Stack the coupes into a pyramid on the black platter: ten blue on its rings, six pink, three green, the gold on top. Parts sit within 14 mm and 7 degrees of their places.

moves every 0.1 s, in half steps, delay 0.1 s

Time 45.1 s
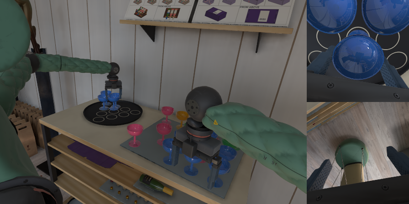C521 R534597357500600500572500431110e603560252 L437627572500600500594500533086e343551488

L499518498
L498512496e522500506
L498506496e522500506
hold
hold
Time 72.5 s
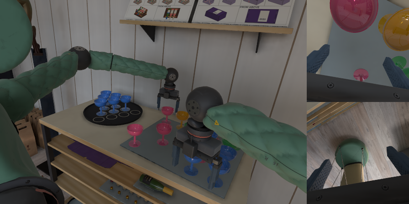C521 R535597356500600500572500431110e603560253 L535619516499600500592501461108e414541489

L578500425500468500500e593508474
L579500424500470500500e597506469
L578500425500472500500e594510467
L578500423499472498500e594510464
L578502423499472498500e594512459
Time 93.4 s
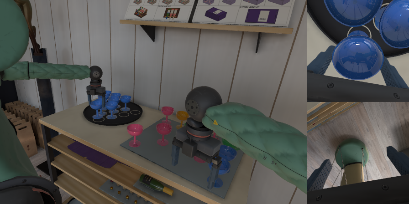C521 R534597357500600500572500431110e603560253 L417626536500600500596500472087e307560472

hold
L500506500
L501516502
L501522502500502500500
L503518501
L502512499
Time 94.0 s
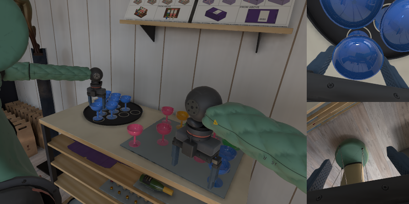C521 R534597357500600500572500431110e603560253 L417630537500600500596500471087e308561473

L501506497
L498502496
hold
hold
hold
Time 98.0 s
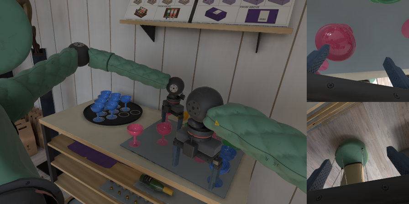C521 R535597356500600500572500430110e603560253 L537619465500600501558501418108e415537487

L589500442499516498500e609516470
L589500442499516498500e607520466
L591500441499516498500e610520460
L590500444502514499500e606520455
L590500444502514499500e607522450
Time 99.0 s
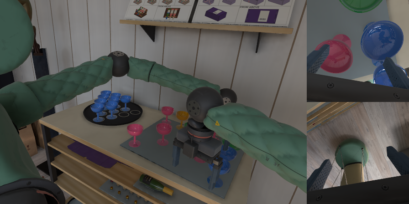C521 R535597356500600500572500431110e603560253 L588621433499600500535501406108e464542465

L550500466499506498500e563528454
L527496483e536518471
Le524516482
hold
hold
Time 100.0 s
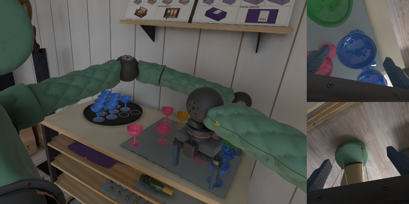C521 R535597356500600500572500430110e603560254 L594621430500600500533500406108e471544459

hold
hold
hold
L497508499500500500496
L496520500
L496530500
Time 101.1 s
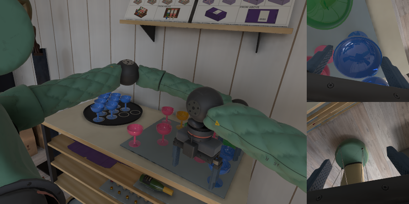C521 R535597356500600500572500431110e603560254 L593630430500600500533500406096e472549460

hold
L496496500500500500496
hold
L497496499500500500496
L497492499
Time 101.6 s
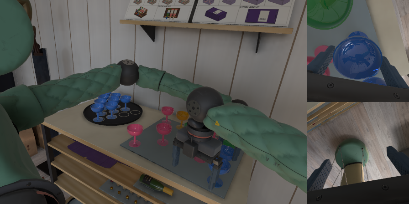C521 R535597356500600500572500431110e603560254 L593630430500600500533500406088e472549460

L497486499500500500496e512502489
L497472499
L497458499
L496436500
L495414503e505472488
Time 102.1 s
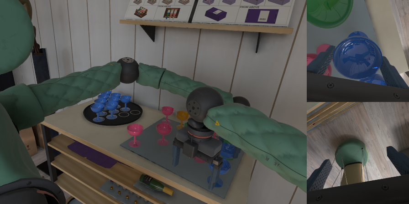C521 R535597356500600500572500431110e603560254 L593622430500600501533501406088e471544460

L492396507e499462489
L483390514500502500500e491462496
L463400532500504500500e472462511
L442424552500508500500e454472528
L427454570500510500500e439490543
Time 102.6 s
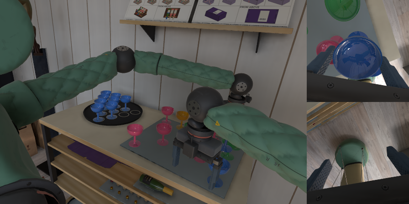C521 R535597356500600500572500431110e603560254 L588599435500600501531501405088e462531463

L420480578498510501500e436508549
L419496581498512501500e435512547
L418502579500514500500e434516546
L416504580500514500500e429520546
L414504580500514500500e430522543
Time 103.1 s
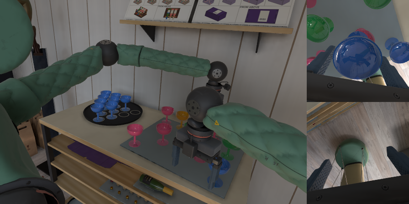C521 R535597356500600500572500430110e603560253 L567596455500600500520500402088e439531477

L417504578500514500500e433518537
L416504580500516500500e430520534
L417504582500516500500e432522530
L416506580501516502500e433522528
L416504580501518502500e434522525
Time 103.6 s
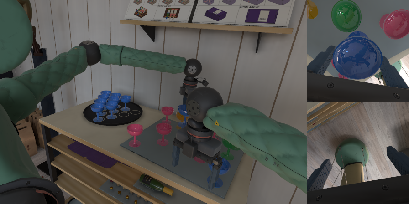C521 R535597356500600500572500431110e603560253 L546598476501600500506500400088e416534486

L415504579500518500500e435522522
L416504580500516500500e433522519
L418504579500516500500e436524517
L416504580500518500500e437522514
L416506580500518500500e438522511
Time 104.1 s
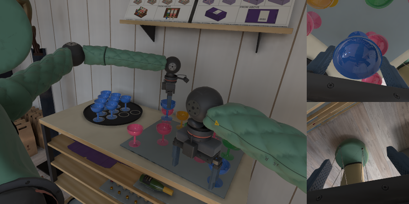C521 R535597356500600500572500431110e603560253 L524600497500600500490500400088e394538491

L418504579500518500500e443522509
L417504578501516502500e447520507
L419502577501516502500e450518505
L418504579500516500500e450524505
L418504579500516500500e454522503
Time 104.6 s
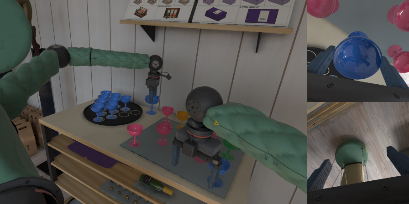C521 R535597356500600500572500431110e603560253 L502602519500600500474500403088e376543493

L420504578500516500500e457520501
L419504577502514499500e462520501
L417508578502514499500e466518500
L418512579501514502500e470518499
L422516577501512502500e477520499
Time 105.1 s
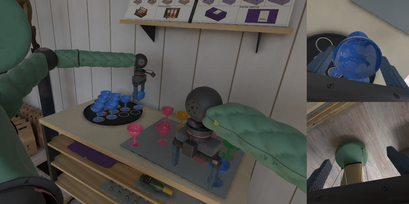C521 R534597357500600500572500431110e603560253 L481604540501600500461500408088e361547492

L422528575500510500500e479522500
L427540570502510499500
L440554556502508499500
L451566543501506502500
L473560526
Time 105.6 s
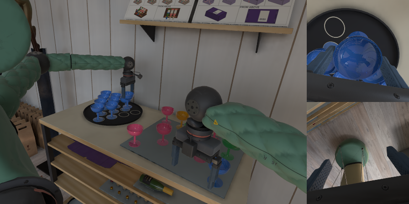C521 R534597357500600500572500430110e603560253 L462616558501600500453500412088e353554491

L488546511
L497520499
hold
hold
hold
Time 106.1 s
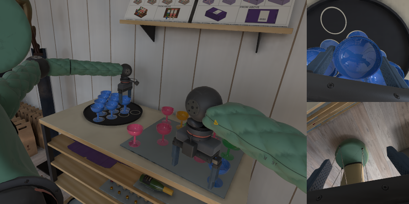C521 R534597357500600500572500431110e603560253 L459624561500600500452500412088e353557492

hold
hold
L503496496
L504494495e520496503
hold
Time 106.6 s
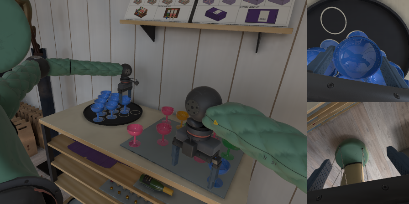C521 R534597357500600500572500431110e603560253 L460625561500600500452500412088e353556492

hold
L500498496500502500500
hold
L499500498
L497510499
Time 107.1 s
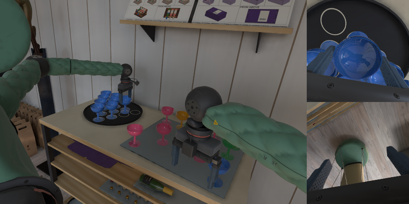C521 R534597357500600500572500431110e603560253 L460625561500600500452500412088e353556492

L496518497
L496522497
L498518496
L499512498
L499504498
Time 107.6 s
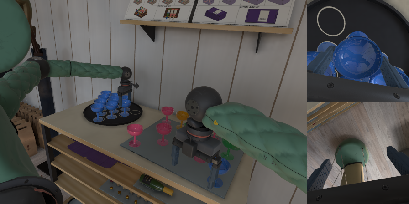C521 R534597357500600500572500431110e603560253 L459630561500600500452500412088e353558492

hold
hold
L499498498500500500513
hold
hold
hold
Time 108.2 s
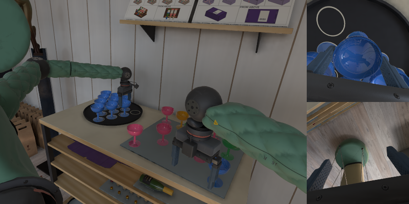C521 R534597357500600500572500431110e603560253 L459631561500600500452500412098e353559492

hold
L500494496
L502484495
L502464492
L511444483500498500500e516478500
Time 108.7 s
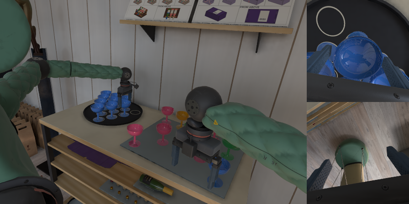C521 R534597357500600500572500431110e603560253 L459629561500600500452500412101e353558492

L526428460
L545430436500496500500
L559454420500494500500
L565478411500492500500e542486506
L570494407500492500500e548490508
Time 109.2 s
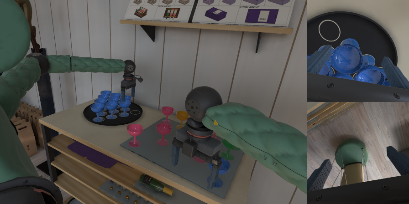C521 R534597356500600500572500430110e603560253 L470615547501600500455500411101e356552492

L569500405500492500500e552492508
L567502406500492500500e555498509
L567500406500490500500e557498508
L568498408499490498500e563492506
L567500406497490499500
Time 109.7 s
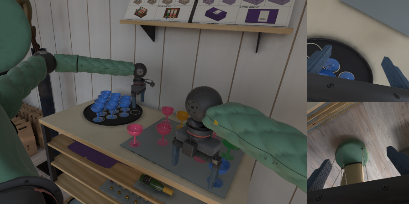C521 R534597357500600500572500431110e603560253 L488616523500600501463501407101e366549493

L567500406498490501500
L568500408500490500500e575496504
L566502409500490500500e576492501
L566502409500490500500e580494499
L567502406499488498500e583498498
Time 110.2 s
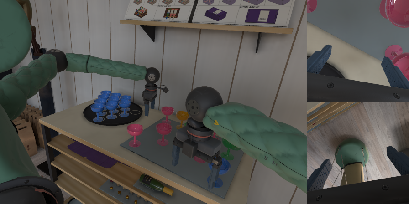C521 R535597356500600500572500431110e603560253 L508617497500600500473500404101e382546494

L567500406499488498500e587500496
L564502410500490500500e587498493
L566502409500490500500e594498489
L566502409500488500500e591498486
L565500407499488498500e593498483
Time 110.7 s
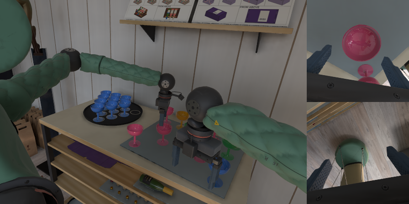C521 R535597356500600500572500431110e603560253 L527619473500600501483500401101e403544491

L564500410499490498500
L566500409500490500500
L566502409500490500500e599506473
L566500409499490498500e599502468
L564500410499490498500e597504465
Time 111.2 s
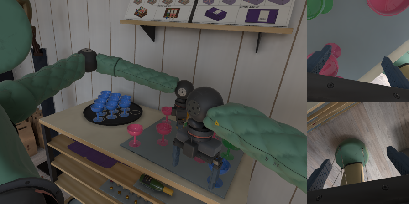C521 R535597356500600500572500431110e603560253 L544620451500600500492500400101e426542486

L565502407499490498500e597504460
L564502410500490500500
L564500410500490500500
L565500407499492498500e597512449
L563502411499494498500e592512447
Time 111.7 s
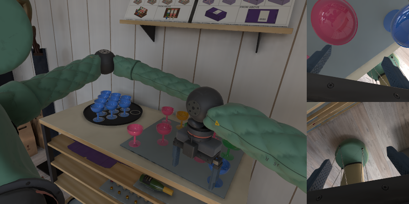C521 R535597356500600500572500431110e603560253 L562621427499600500501500400101e449542475

L562500413501494497500e590512444
L550502429502494499500e575514450
L538500445500496500500e559516458
L523498467e537514473
hold
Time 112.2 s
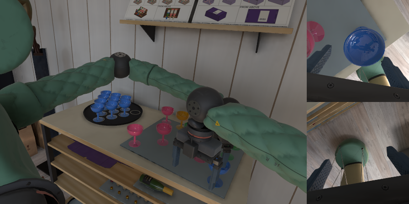C521 R535597356500600500572500431110e603560254 L577622408499600500506500400101e465543464

hold
L496496500
hold
hold
hold
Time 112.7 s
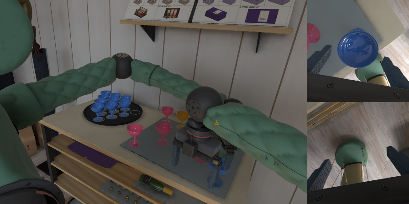C521 R535597356500600500572500430110e603560254 L577622408500600500505500400101e466542464

L494496501
hold
hold
hold
L497498499
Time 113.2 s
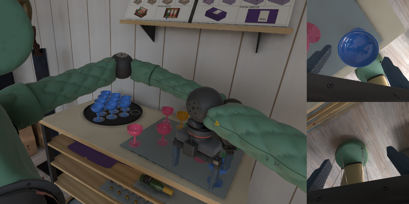C521 R535597356500600500572500431110e603560254 L576622408500600500506500400101e465542464

L497500499
L497510499
L497520499499498498500
L496532500
L496536502
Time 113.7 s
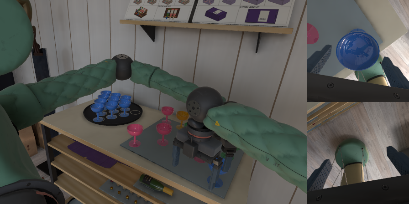C521 R535597356500600500572500431110e603560254 L577626408500600500506500400101e465545464

L497530499
L497520499
hold
hold
hold
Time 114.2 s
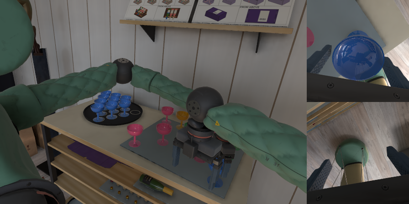C521 R535597356500600500572500431110e603560254 L576631408500600500506500400101e466548465

hold
L497498499500500500496
hold
hold
L497496499500500500496
hold
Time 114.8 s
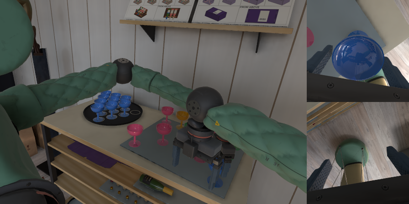C521 R535597356500600500572500431110e603560254 L577631408500600500506500400093e466549465

L496496500500500500496
hold
L498496501500500500496
hold
hold
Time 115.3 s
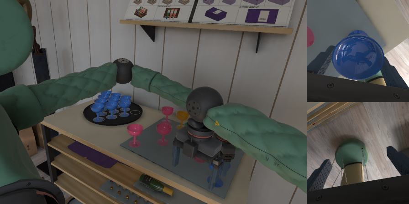C521 R535597356500600500572500431110e603560254 L577631408500600500506500400087e466549464

L497496499502500499496
Le510502492
hold
L496496500
hold
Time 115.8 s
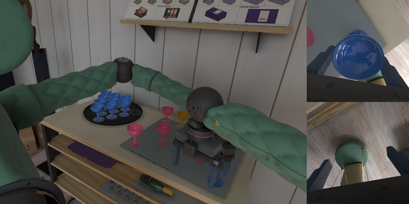C521 R535597356500600500572500431110e603560254 L576631408500600501506501400087e466547464

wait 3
L497494499
L497492499
L497488499
L496476500
L496462502
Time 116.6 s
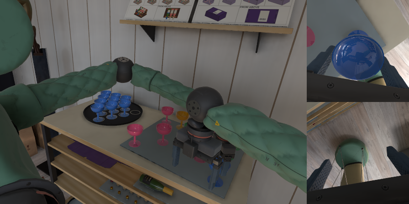C521 R535597356500600500572500431110e603560254 L577630408500600501506501400087e466546464

L494438506
L489418513e489470501
L480402529e477460508
L471400546e465460515
L461414562498500501500e454470523
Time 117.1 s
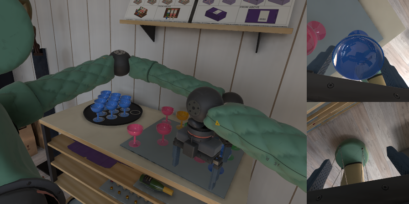C521 R535597356500600500572500431110e603560254 L574611412500600501506501400087e458536467

L454430578
L446450589
L443468595e434500538
L440482599e436508537
L441490596e437512535
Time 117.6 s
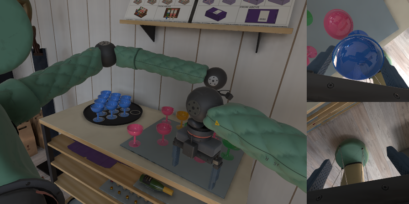C521 R535597356500600500572500430110e603560253 L560597437500600500506500400087e439532477

L440498599e437520535
L441500596e439520531
L439502600e437522530
L440502599e443520525
L440502602e444518522
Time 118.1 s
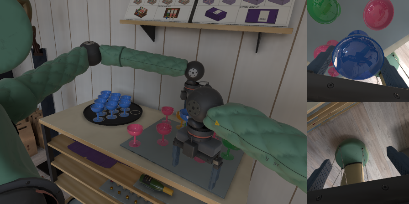C521 R535597356500600500572500431110e603560253 L546598460500600500506500400087e419535486

L439502600e443518520
L439502600e446520518
L440502599e450524516
L440502602e450522514
L440502602e454518512
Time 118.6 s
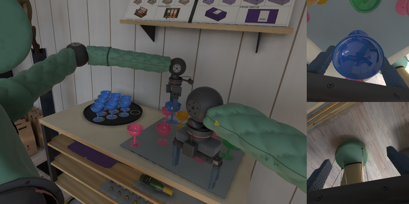C521 R535597356500600500572500431110e603560253 L530599487500600500506500400087e401538491

L439500600e457518510
L440500599e461518508
L439502597e467520507
L442502598e473520506
L441502596e478520505
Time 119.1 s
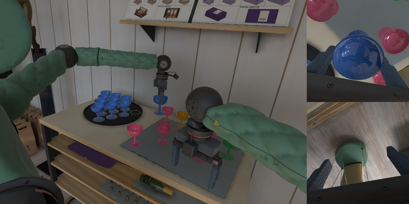C521 R535597356500600500572500431110e603560253 L514600513500600500506500400087e388542493

L441502596e480520504
L441502596e486516503
L442502598e492514502
L440502599e497518504
L442506598e501516502
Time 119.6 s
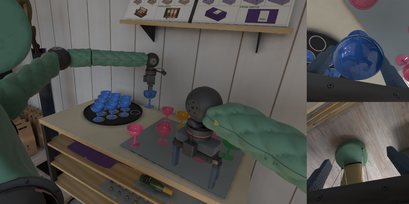C521 R534597356500600500572500431110e603560253 L499601540500600500506499400087e379545493

L441514596
L445520594
L448532588
L449548585e523532504
L458566569e528536505
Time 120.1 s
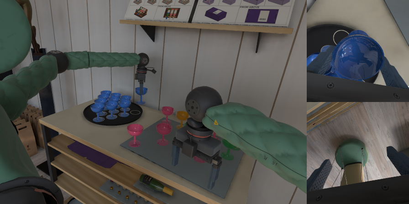C521 R534597357500600500572500431110e603560253 L483610567500600499506499400087e378551494

L470576549e527540503
L482566526e527538503
L491550509e527530503
L498524501
L500506496
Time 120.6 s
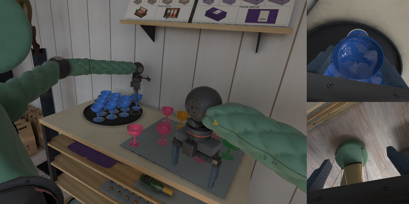C521 R534597357500600500572500431110e603560253 L478625575500600500506500400087e379557495

hold
hold
L501494497
hold
L503494496
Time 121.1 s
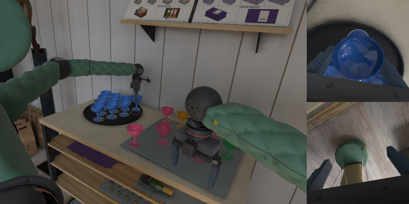C521 R534597357500600500572500431110e603560253 L478626575500600500506500400087e379557495

L503494494
hold
hold
hold
L498506496
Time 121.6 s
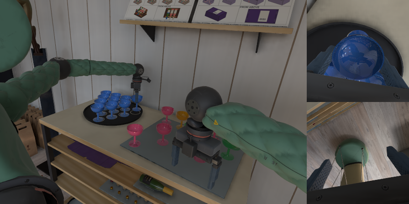C521 R534597357500600500572500431110e603560253 L479626574500600500506500400087e379557495

L496516497
L495522498
L496518497
L498514496
L498506496
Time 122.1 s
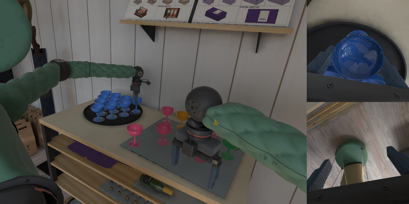C521 R534597357500600500572500431110e603560253 L478632575500600500506500400087e379560495

L498500496
hold
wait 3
L498496496
hold
hold
